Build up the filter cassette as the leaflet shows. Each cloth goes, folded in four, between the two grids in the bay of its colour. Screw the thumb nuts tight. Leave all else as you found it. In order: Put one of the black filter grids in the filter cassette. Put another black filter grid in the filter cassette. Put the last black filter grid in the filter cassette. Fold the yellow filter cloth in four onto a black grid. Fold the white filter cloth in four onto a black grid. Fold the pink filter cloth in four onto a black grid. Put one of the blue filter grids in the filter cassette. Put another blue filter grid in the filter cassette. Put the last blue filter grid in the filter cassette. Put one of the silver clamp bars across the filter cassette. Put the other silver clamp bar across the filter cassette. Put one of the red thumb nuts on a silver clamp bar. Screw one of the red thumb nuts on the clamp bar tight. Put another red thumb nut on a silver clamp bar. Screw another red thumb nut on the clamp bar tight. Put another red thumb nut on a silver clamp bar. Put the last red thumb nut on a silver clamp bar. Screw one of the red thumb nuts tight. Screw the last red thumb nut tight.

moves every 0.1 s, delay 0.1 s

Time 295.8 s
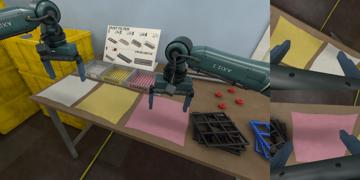C537 R532583342500600500401500514110e593540300 L438564362500600500401500512110e395521302 E507536

hold
E490500
E465501
E431502
E401502
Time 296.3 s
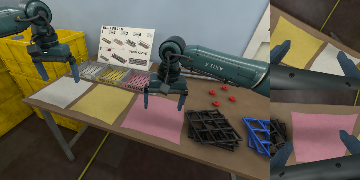C537 R520583345500600500400500502110e585539310 L424564354500600500400500501110e388521289 E501537

E384502
E387502
E409502
E443502
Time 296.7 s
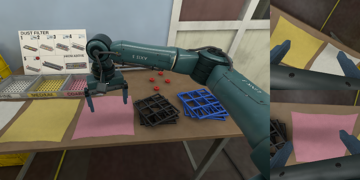C537 R468583341500600500410500457110e542539339 L378564307500600500410500456110e375520233 E474537

hold
hold
hold
hold
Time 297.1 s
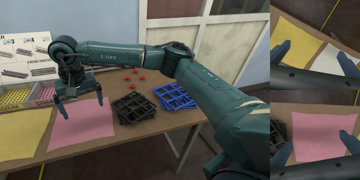C537 R457583338500600500414500449110e531539343 L371564295500600500415500448110e375520221 E468537

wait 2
E503503
E518521
E542551
E568582
E583602
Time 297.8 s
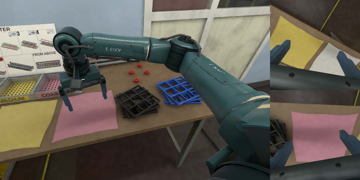C544 R468581343500600500410500457110e541537341 L378562308500600500410500456110e375518234 E474544

E582601
E564578
hold
hold
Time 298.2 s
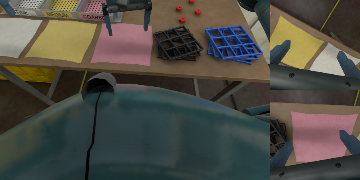C566 R504576354500600500401500488110e573532329 L407557350500600500401500487110e381513280 E492566

hold
hold
hold
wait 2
E506496
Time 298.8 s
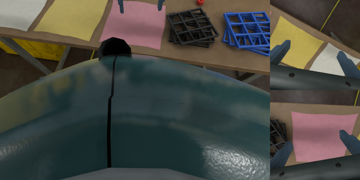C569 R508576354500600500400500492110e576532327 L411557354500600500400500490110e383513285 E494569

E526482
E557460
E592435
E620414
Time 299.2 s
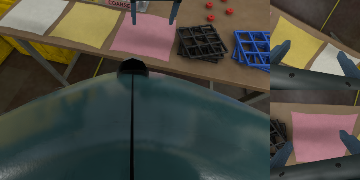C561 R529577349500600500401500510110e591533309 L434558366500600500400500509110e393514304 E505561

E639401
E644397
E635403
E612419
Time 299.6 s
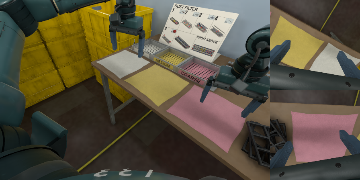C537 R585583309500600500423500563110e615539242 L515564376500600500422500562110e447520347 E539537

E579443
hold
hold
hold
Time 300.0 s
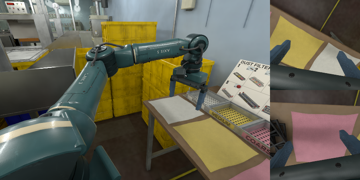C526 R602586283500600500442500582110e613543210 L553567366500600500441500581110e479524356 E554526

hold
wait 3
E494502
E475507
E445515
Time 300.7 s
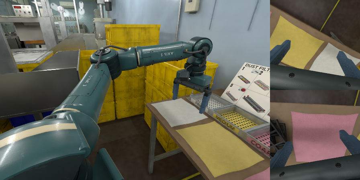C526 R602586283500600500442500581110e613543210 L552567366500600500441500581110e478524356 E554526

E411523
E381531
E360536
E351539
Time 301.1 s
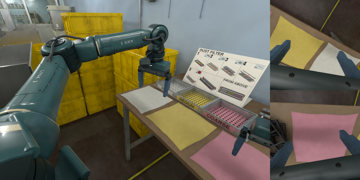C532 R576585317500600500416500555110e613541253 L500566376500600500416500554110e435522340 E532532

E355538
E371534
E399526
E434517
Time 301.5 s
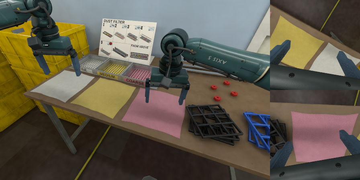C540 R522582345500600500400500504110e586539309 L426563356500600500400500503110e389520292 E502540

hold
hold
hold
hold
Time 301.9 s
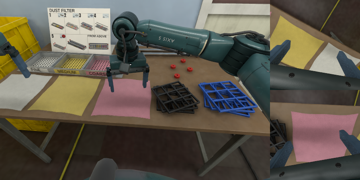C543 R496581347500600500402500482110e567538327 L400562337500600500402500480110e379519266 E489543

hold
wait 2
B505501497
B515503489
B529505478
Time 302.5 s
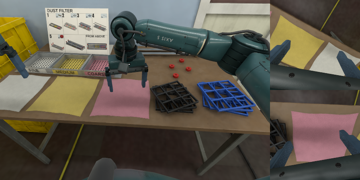C543 R496581348500600500402500481110e567538327 L400562337500600501402500480110e379519265 E488543

B543507468
B553509461
B559510457
B562510455
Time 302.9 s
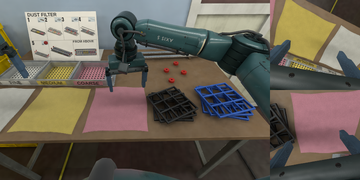C543 R496581347500600500402500481110e567538327 L400562337500600500402500480110e379519266 E488543

B561510455
B556509458
B547508465
B535506473
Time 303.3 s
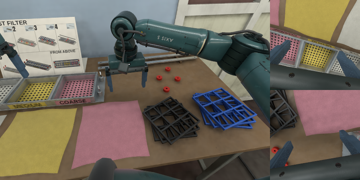C543 R496581347500600500402500481110e567538327 L400562337500600500402500480110e379519265 E488543

B522504483
hold
hold
hold
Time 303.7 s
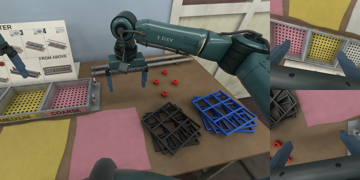C543 R496581347500600500402500481110e567538327 L400562337500600500402500480110e379519266 E488543

hold
hold
hold
L501500500
R503500500 L504500500
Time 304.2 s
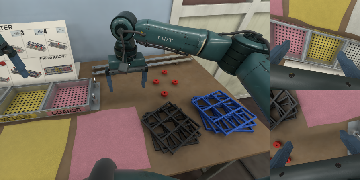C543 R496581347500600500402500481110e567538327 L400562337500600500402500480110e379519266 E488543

R507499500 L509501500500499500500
R513498499 L518502499500498500500
R518498498500500500496 L527503499500497500496
R525497498 L536504499500497500500
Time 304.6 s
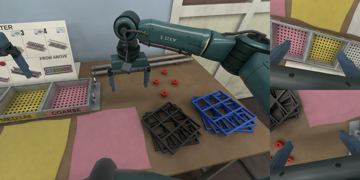C543 R500581347500600500402500481110e572538326 L406563337500600500402500478110e380518267 E488543

R530497498 L543505498500496500497
R533497498 L547506498500495500500
R534497498500500500496 L548506498500495500500e514494517
R534497498 L548507497500495500500e516493518
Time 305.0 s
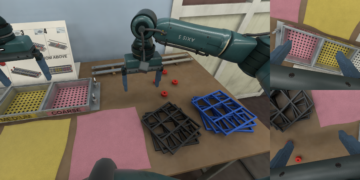C543 R512579346500600500402500481102e584538323 L424565336500600501404500472104e384517274 E488543

R534497498 L548507497500495500496e518494519
R534498498 L548508497500496499500e520497521
R534498498499500500496 L548508497500496499500e522497521
R534499498 L548508496500495499500
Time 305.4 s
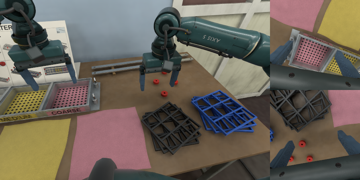C543 R527578345500600500402500481098e596538317 L444568335500600500406500466100e393515282 E488543

R534499498 L548509496500495500495
R534499498 L548509496500495500500
R534499497500500499496 L547510497500495500500
R534500497 L547510496500496499500
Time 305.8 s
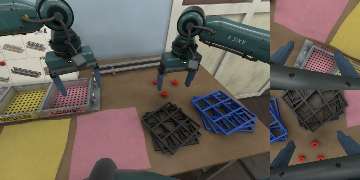C543 R541578344500600500402500481094e607538309 L465572333499600500409500459095e405514291 E488543

R534500497 L547510496500496499496e533499518
R534500498 L547511496500496500500e536499517
R534500498500500500496 L547512495500496500500e538501516
R534501498 L546513495500497500500e537504514
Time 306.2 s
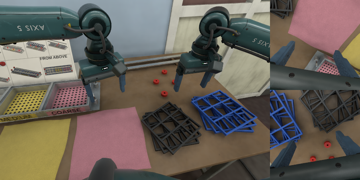C543 R555578342500600500402500481090e616538299 L484576331499600500412500453091e420515298 E488543

R534501497 L546513495500497499497e538505512
R534501497 L547513494500496499500
R535502497500500500496 L547514494500496500500
R535502498 L547515494500496500500
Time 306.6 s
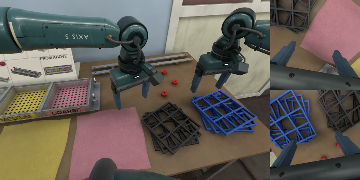C543 R568578341500600500402500481090e622538292 L502581329500600500414500449088e432516302 E488543

R534502498 L546515494500496500496
R533502497 L545515494501496499500
R532503497500500499496 L543515493501497499500
R528503498 L537513494500497500500
